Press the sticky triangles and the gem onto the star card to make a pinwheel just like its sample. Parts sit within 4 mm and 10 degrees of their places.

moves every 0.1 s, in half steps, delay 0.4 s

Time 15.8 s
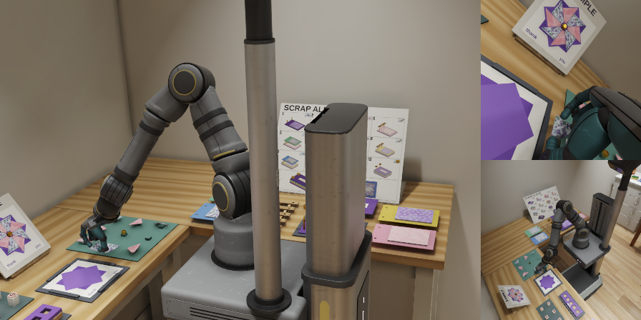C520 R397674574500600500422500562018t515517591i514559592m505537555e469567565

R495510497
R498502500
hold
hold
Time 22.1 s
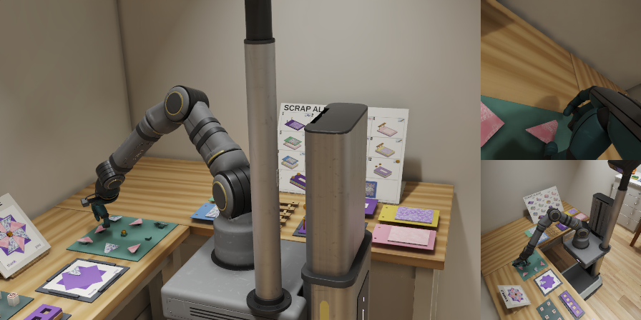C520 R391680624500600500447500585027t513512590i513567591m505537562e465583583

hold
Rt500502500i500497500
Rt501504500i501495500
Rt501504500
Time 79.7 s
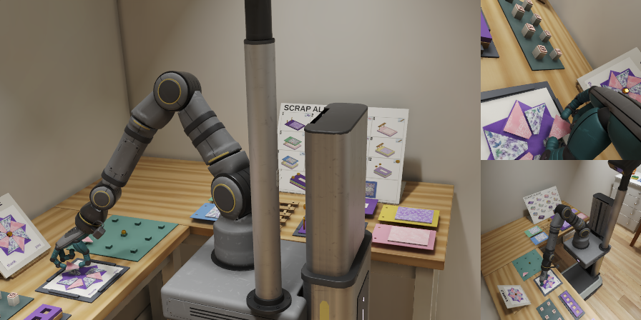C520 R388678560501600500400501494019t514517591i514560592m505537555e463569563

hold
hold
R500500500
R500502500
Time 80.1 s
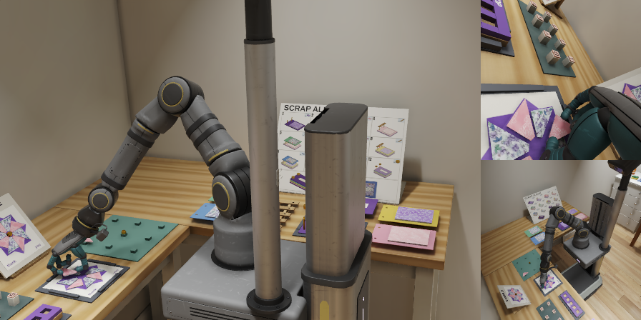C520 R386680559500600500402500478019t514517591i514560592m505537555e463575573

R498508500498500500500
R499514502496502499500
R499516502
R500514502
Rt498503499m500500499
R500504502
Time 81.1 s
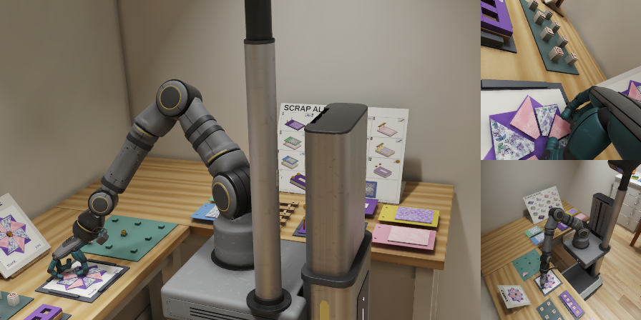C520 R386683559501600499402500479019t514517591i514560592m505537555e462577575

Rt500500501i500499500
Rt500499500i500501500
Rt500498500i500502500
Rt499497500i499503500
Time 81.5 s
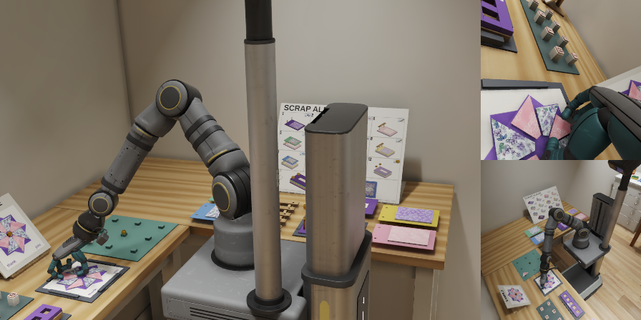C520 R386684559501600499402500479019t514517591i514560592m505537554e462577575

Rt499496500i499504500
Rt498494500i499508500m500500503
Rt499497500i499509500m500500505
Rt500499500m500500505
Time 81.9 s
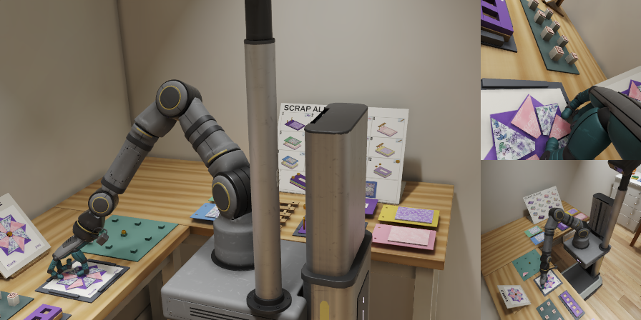C520 R386684559501600499402500479020t514516591i514560592m505537554e462578575

Ri500505500m500500505
R500496500501500498500
R498490500503500493500i500501500
R507486504504500489500i500499500m500500501
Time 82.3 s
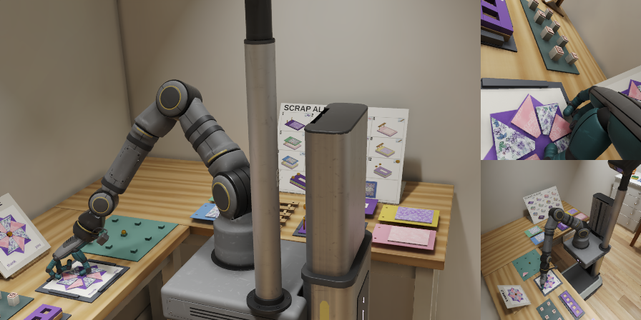C520 R386684559501600499402500479029t512511591i513568591m505537558e462578575

R527486512506500488500i500497500
R534492515504500491500i500497500
R527502510503500493500
R512510506
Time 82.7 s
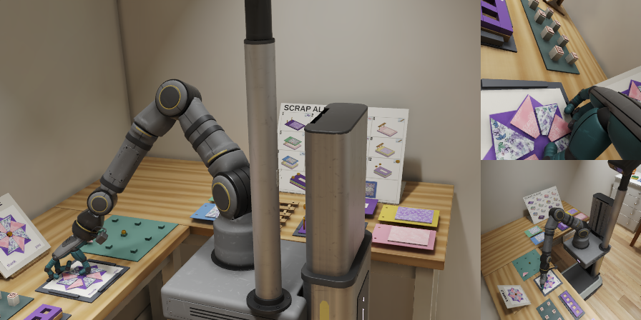C520 R386683559503600499402503479030t513511591i513571591m505537562e462577574

R502518501i500499500
R500516502
hold
R502512501
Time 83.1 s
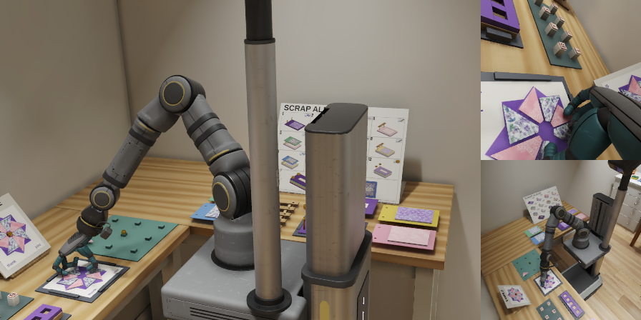C520 R391682561508600502403508479029t513511591i513568591m505537562e464574573

hold
Ri499501503
Ri499502504
R503502503500498498500
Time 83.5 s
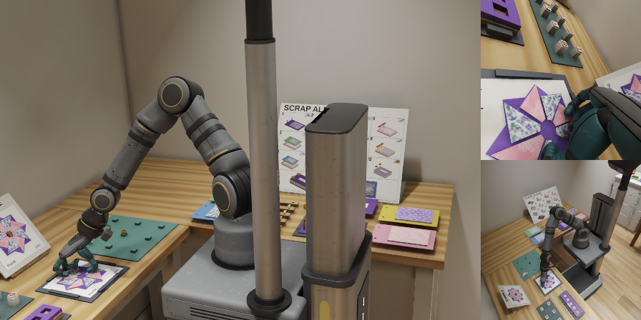C520 R391683561507600502403507479027t513511591i513566589m505537562e463575573

R501490506500496498500i499503504
R498476517500494500500i499503504
R492462537500494502500
R487454560499492502500i500500499
R481456588499492502500i500499498
R478464608499492504500i500499498
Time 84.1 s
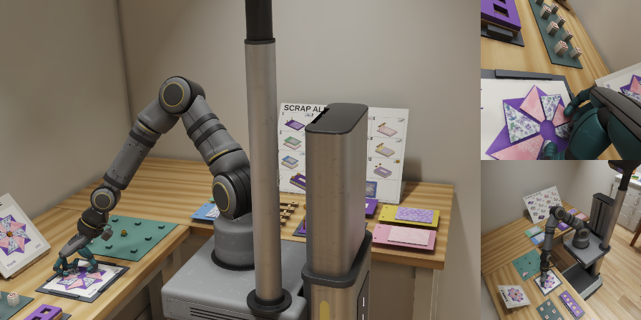C520 R391683561507600501403507478028t513511591i513567591m505537562e464575574

R477476620499492504500i500499499
R479488622499492504500
R479498624499490504500
R481508613499492504500
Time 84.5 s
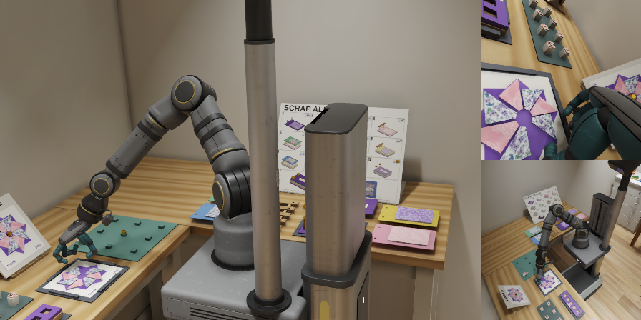C520 R389676570506600501404506473028t513511591i513568592m505537562e471578582

R484516598499492504500
R488522575499492504500
R493524549499492504500
R496520526
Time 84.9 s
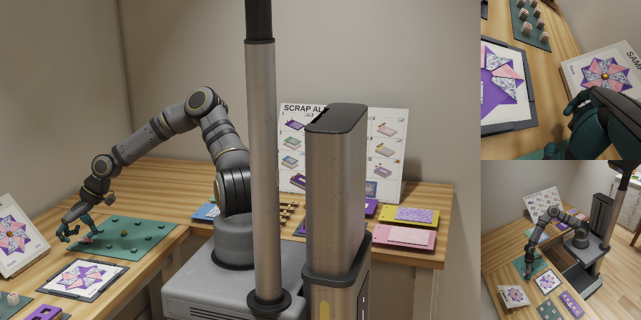C520 R385673591504600501405504468028t513511591i513567592m505537562e476589593

R498514511
hold
hold
hold
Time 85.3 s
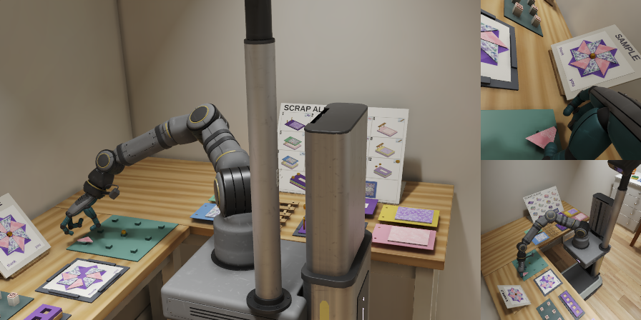C520 R383676605501600500407501464028t513511591i513567592m505537562e476600598

hold
hold
hold
R500498498
hold
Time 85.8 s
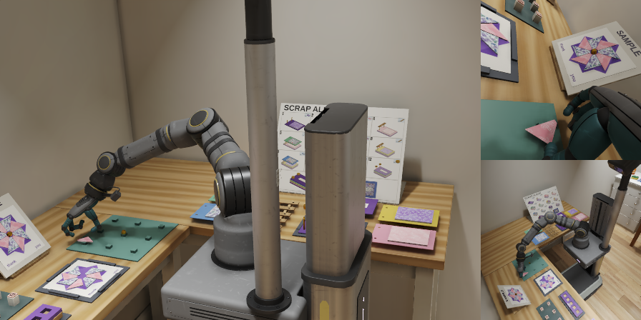C520 R382678607500600500407500463028t513511591i513567592m505537562e475602599

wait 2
R498510500
R498520499
R498526499
R500522498
R500514500
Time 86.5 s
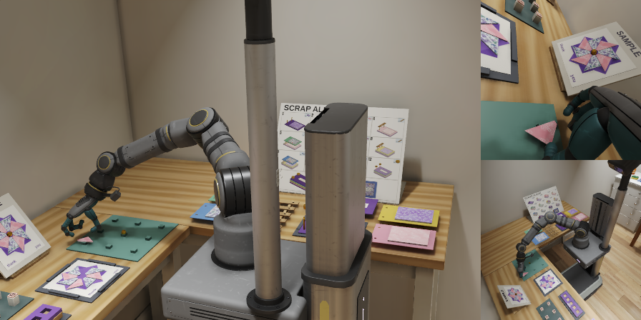C520 R382678606500600500407500463028t513511591i513567592m505537562e475602599

R500506500
hold
hold
Rt500503500i500497500
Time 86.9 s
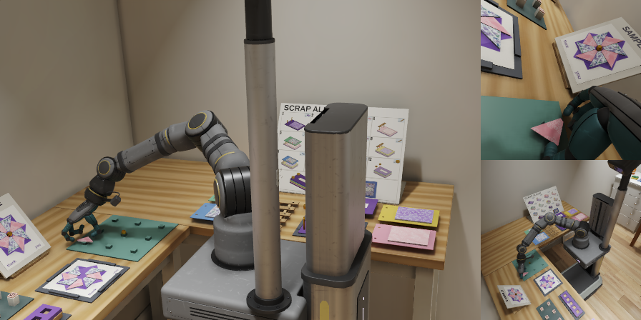C520 R382682606500600500407500463028t513511591i513567592m505537562e474604599

Rt501506500i501495500
Ri501495500
Ri501495500
Ri500495500
Ri500495500
Rt499497499i500499499
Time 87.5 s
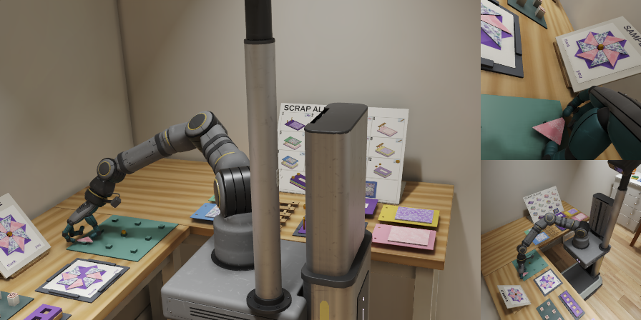C520 R382682606500600500407500463024t513514591i513565592m505537562e474605599

Rt499500499i500498499m500500499
R500500500500498500500t500501499m500500497
R500492500500488502500t500504499i500496499
R500486498500478502500m500500497
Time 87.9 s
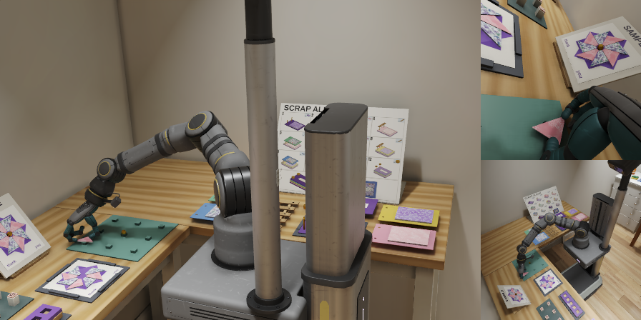C520 R382682606500600500407500463019t514517591i514560592m505537562e474605599

R501476494500468500500m500500497
R505470485500460500500i501496499
R508464472500456500500i501495499m500500497
R511464460500456500500
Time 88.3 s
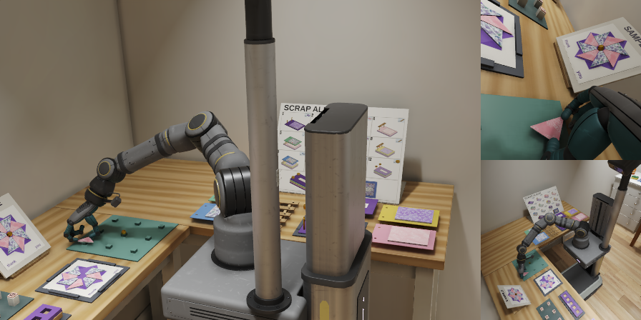C520 R382682606500600500408500461018t513517590i514558591m505537560e474605599

R513470450500456500500
R514476443500456500500t500502499m500501499
R515484439500454498500
R515488439500454498500e487506497
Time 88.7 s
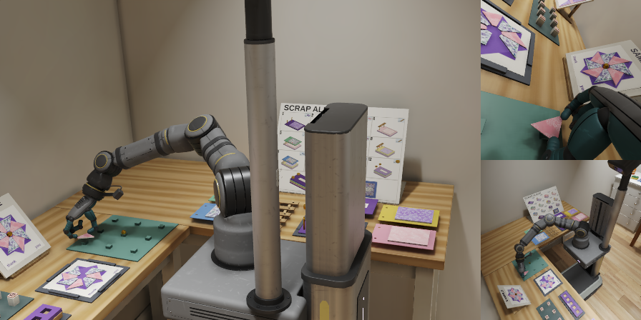C520 R383677604500600500419500442017t513518590i514558592m505537557e474607599

R517494439500454498500
R516498437498456500500
R516502437498456500500
R514506437500456500500
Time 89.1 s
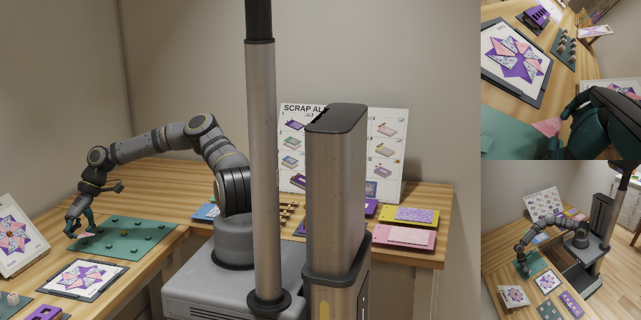C520 R385673595499600500437500422017t513518591i514558592m505538555e473606599

R515510439500456500500
R515514439500456500500
R515518441500456500500
R514522445500454498500
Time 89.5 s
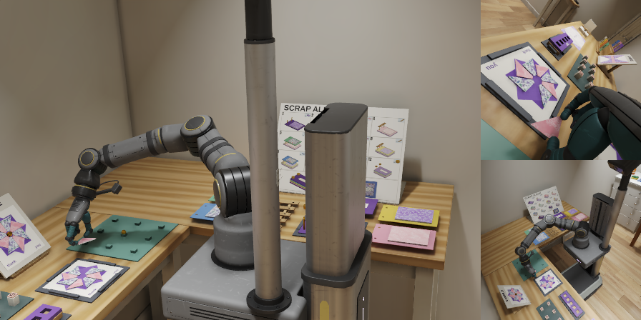C520 R388672584500600500460500408017t514518591i514558592m505538555e470607598

R512526456500454498500
R509526467500456500500
R505524478500460500500
R504520489500468500500
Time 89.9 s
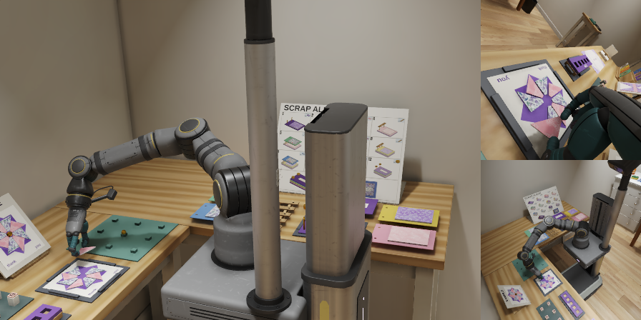C520 R390674573499600500486500401017t514518591i514558592m505538555e466608596

R501512496500478500500
hold
R500500500
hold
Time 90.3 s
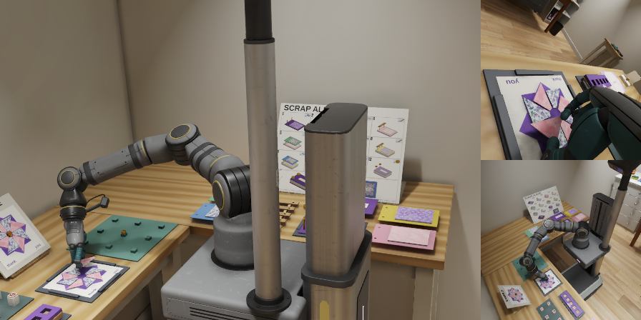C520 R392679566500600500513500401017t514518591i514558592m505538555e461611594

hold
R500506500497502503500
R498514500494502508500
R498518500494500508500
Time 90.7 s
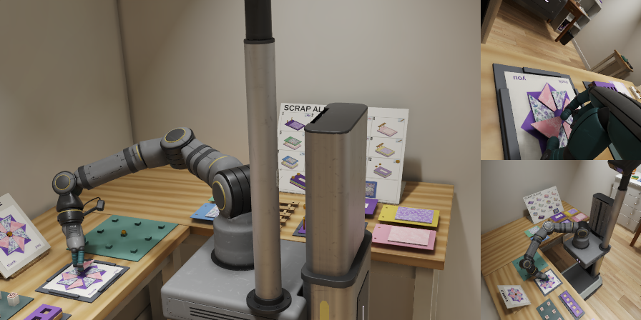C520 R392681566500600500523500403017t514518591i514558592m505538555e458612592

R498516500
hold
hold
hold
Rt500501500i500497499
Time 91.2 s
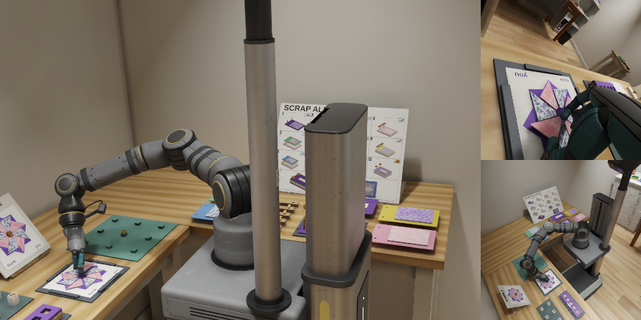C520 R392683565497600497522498402017t514518591i514558592m505538555e459614593

Rt500500499i500500501
Rt500499500i500501500
Rt500498500i500502500
Rt500497500i500503500
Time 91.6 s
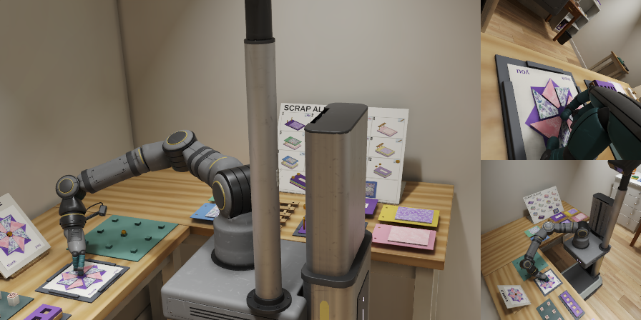C520 R391683565496600497522498403018t514518591i514558592m505538555e459615593

Rt499496500i499504501
Rt498495500i499510500m500499503
Rt499497500i499508500m500499505
Ri499504500m500499506
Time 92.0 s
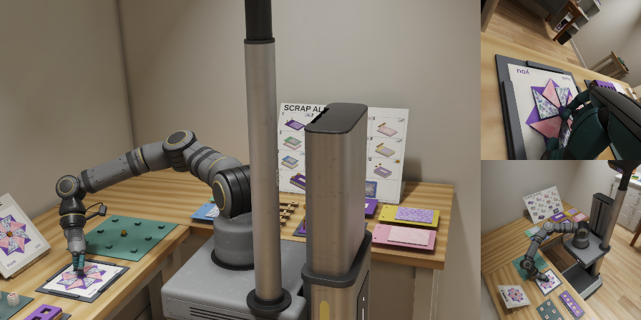C520 R391684565496600497522498403019t514516591i514559591m505538555e459615593

hold
R500496500498500499500t501500500m500500503
R500490500495500495500
R506486492492500492500
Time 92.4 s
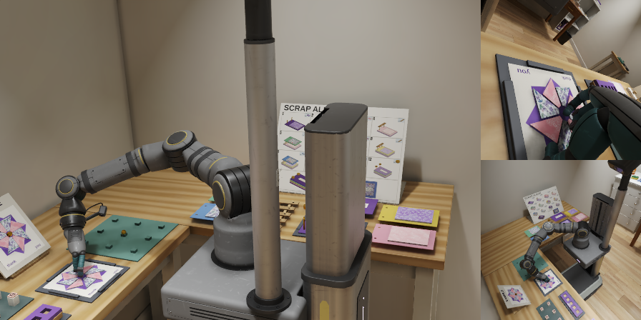C520 R391684565496600497522498403028t512512591i513567591m505537558e459615593

R517486478492500492500e505506505
R520492473494500491500
R516502480
R506510492
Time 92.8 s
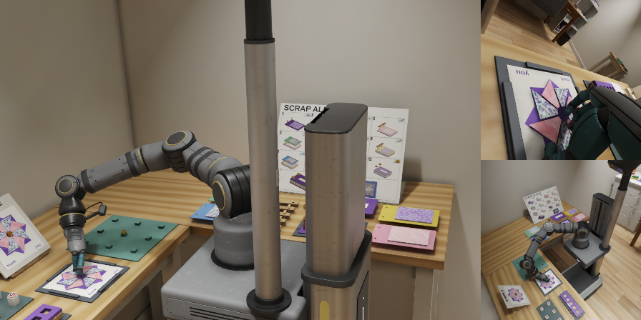C520 R392683565498600495522496403028t513512591i513567592m505536562e459615593

R502516500
R500514500
R500512500
Rt500499500
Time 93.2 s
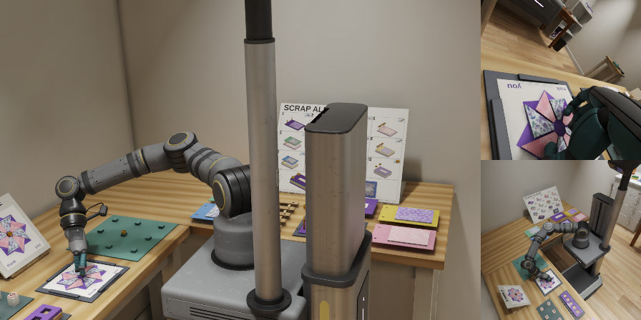C520 R394682561502600492522492403028t513512591i513567592m505536562e460616594

hold
hold
R501500504498508500500t501504501i501495500
R502486510500520500500
R506470527500532500500i501495500
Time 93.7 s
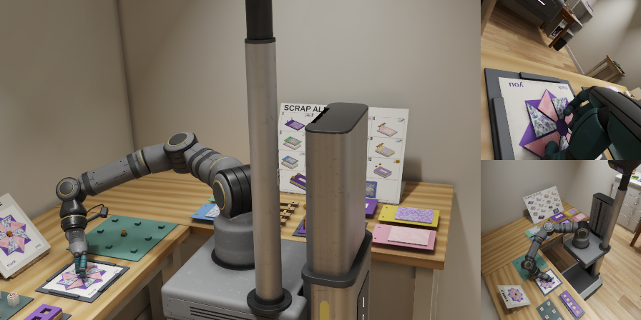C520 R394683562502600492522492403027t513513590i513567592m505536562e459616594

R513458546502538500500t500502500i500495500
R521456571502540500500i500495500
R525460591504542499500t500501500
R529468606504542499500t500502500
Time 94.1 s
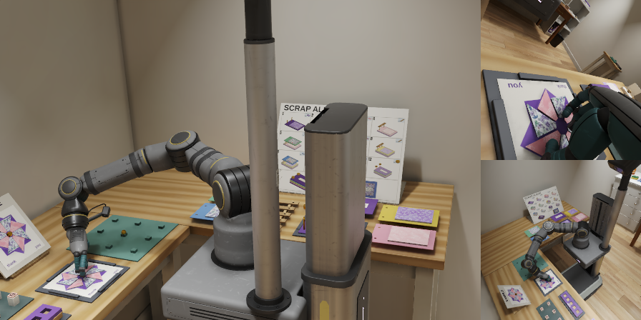C520 R395682562501600493515493401022t514515591i514563592m505536562e461615595

R530478614504542499500t500501500
R531488616504542499500t500502499i500497499m500500499e563496516
R531494616504542499500t500502500i500500499m500500501e557502514
R530502614504542499500t500501499i500499499m499500500e545502510
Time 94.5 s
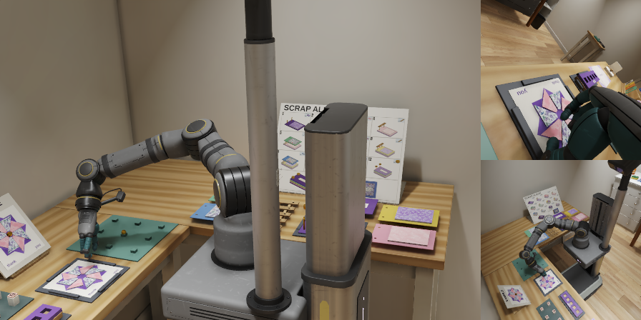C520 R398675575500600494491494401017t514517591i514558592m505536562e471609599

R530508612504542499500t501502500i500501500m500500501e539502507
R526514597503542497500
R522518579503542497500
R515522556503538497500
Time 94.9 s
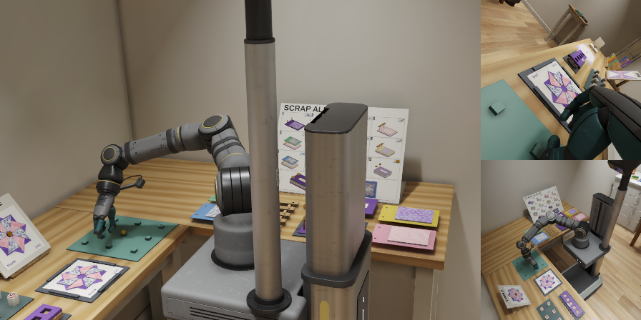C520 R404672595499600497466496406014t514520590i514557591m505536562e482607602

R510522535504532499500
R504516518502520500500
hold
hold
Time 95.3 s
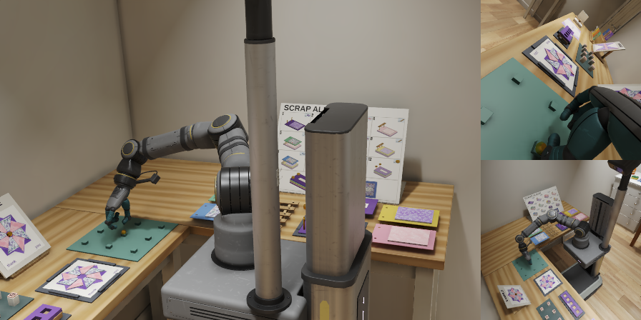C520 R408675611500600499443499418013t514521590i514557591m505536563e488608603

hold
R498510499
R497518497
R497524497
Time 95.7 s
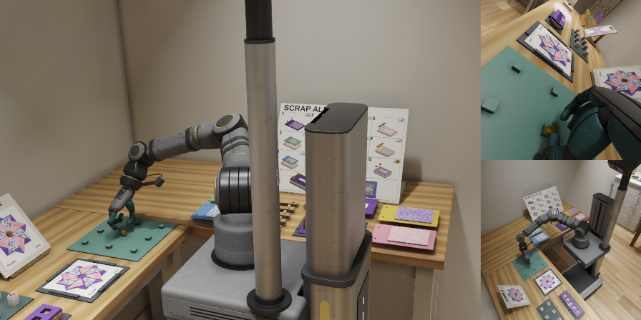C520 R409678615500600500434500425013t514521590i514557591m505536563e491608603

R498520499
R498514500
hold
hold
hold
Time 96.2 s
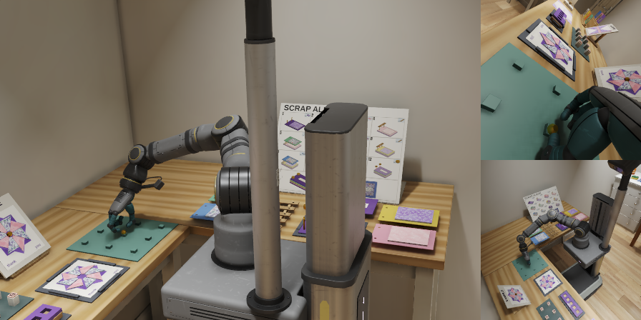C520 R409680615500600500434500425013t514521590i514557591m505536563e490609603

Rt500502500i500498500
Rt500505500i500496500
hold
Ri500496500
Rt500502500i500496500
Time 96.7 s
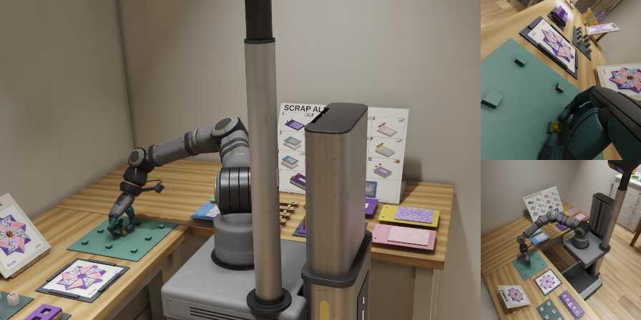C520 R409682615500600500434500425013t514521590i514557591m505536563e490610603

Ri500496500
Rt500502500i500496500
Rt500502500i500495500
Rt500499499i500499499m500500499
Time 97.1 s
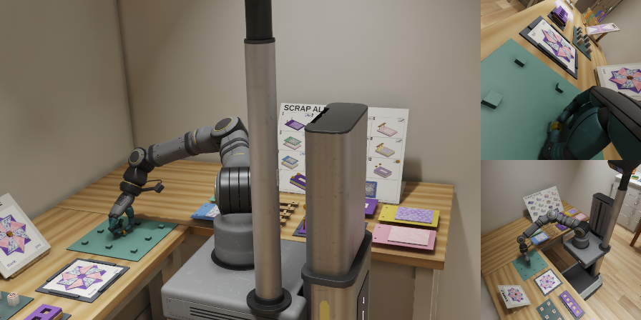C520 R409682615500600500434500425006t515526590i515553591m505536563e490610603

Rt500500499i500499499m500500498
R500498498m500500497
R499488494t500502499i500497499m500500497
R497476486m500500497
R491466469
R486462448t500502500i500499500
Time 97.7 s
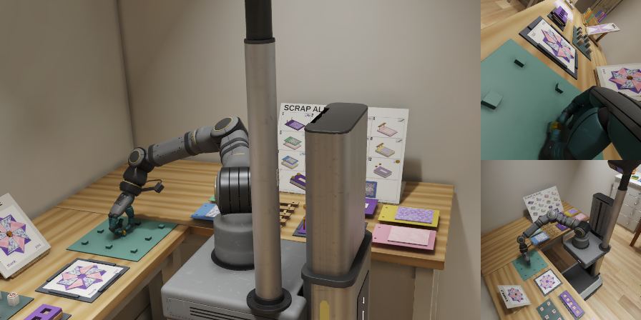C520 R409682615500600500434500425004t514526590i515550591m505536562e490610603

R478466421i500499500m500500499
R471472400t500501501i500499501m500500504
R468480386t500504501i500496501e489466488
R466486381t500504501e483470488
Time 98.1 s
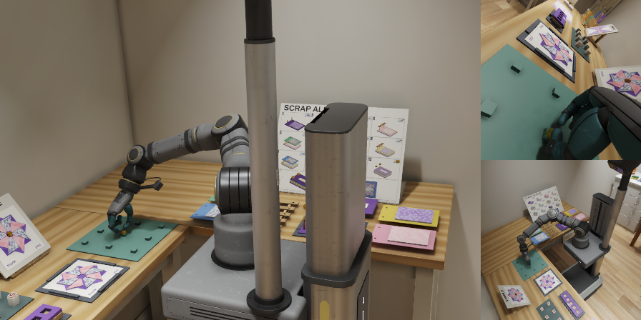C520 R408679612500600500434500425001t514528589i516547591m506537558e490608603

R466494381t500505500e475474487
R469500394t500504500e470474486
R480502433t500504500e480486492
Rt501501499i501497498
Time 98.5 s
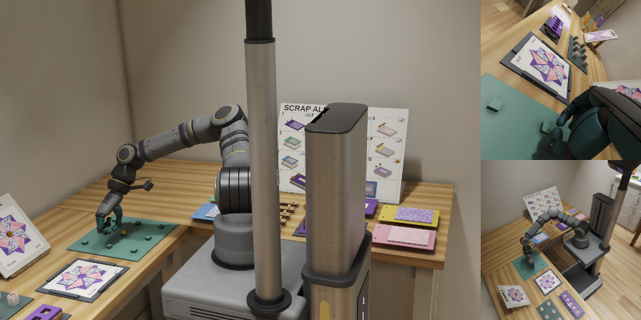C520 R403673597500600500434500425000t514530590i516546592m506536561e490600601

Rt501501498i501496498m500500498
Rt501501498m500500497
R500496502t500502499m500500498
R501484504500496500500t500498500i500503500
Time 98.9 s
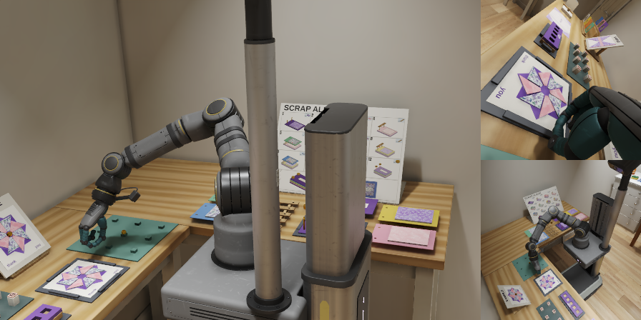C520 R398673579500600500434500425000t514534591i516544592m506536562e485596599

R503472512500492500500t499492501i498510500m500500502
R510462533500486500500t499488500i498515500m500500503
R516464560500484500500
R525480591500482500500t500494500
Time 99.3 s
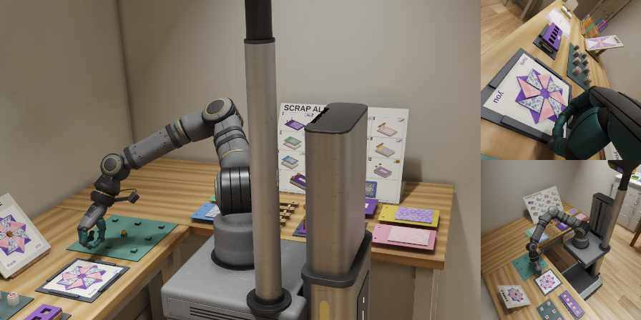C520 R398673578500600500434500425000t515533590i516542591m506536559e485596599

R530500612500484500500
R534520621500484498500
R534534619500484498500
R530542602500482500500
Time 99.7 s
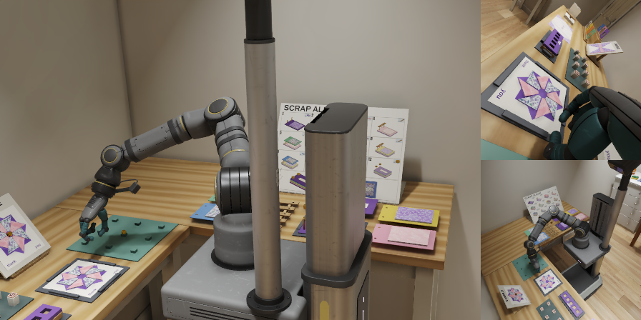C520 R399667583500600500439500421010t514523590i515556592m506536562e487596599

R523546581502482500500
R514542552502484500500
R509534531501488498500
R505522513
